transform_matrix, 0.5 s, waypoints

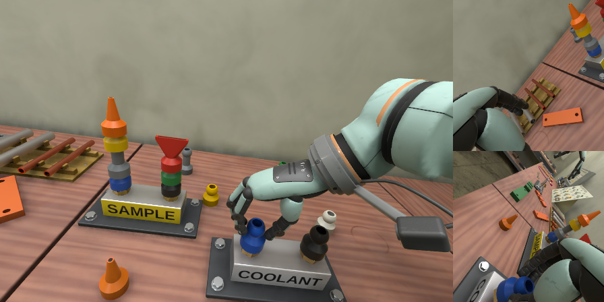R 486 -152 93, 11 2 -99, 48 87 7, 23, tips 13 20 104, 18 55 106, 3 57 105. L 597 282 204, 0 0 -100, -91 42 0, 81, tips 13 10 103, 18 -89 104, 3 -90 105. Base. Camera 316 -29 304, 83 -32 -46, -29 -95 14
right matrix: -0.869 0.481 0.114 0.486 0.486 0.874 0.016 -0.152 -0.092 0.069 -0.993 0.093; gripper: 0.023; thumb: 0.013 0.020 0.104; index: 0.018 0.055 0.106; middle: 0.003 0.057 0.105
left matrix: -0.422 -0.907 -0.002 0.597 -0.907 0.422 0.000 0.282 0.001 0.001 -1.000 0.204; gripper: 0.081; thumb: 0.013 0.010 0.103; index: 0.018 -0.089 0.104; middle: 0.003 -0.090 0.105
base: 0.000 0.000 0.000

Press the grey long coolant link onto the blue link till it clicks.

right matrix: -0.853 0.509 0.113 0.534 0.513 0.858 0.012 -0.158 -0.091 0.068 -0.994 0.119; gripper: 0.045; thumb: 0.013 0.009 0.104; index: 0.018 0.067 0.106; middle: 0.003 0.068 0.105
left matrix: -0.422 -0.907 -0.002 0.598 -0.907 0.422 0.000 0.282 0.001 0.002 -1.000 0.204
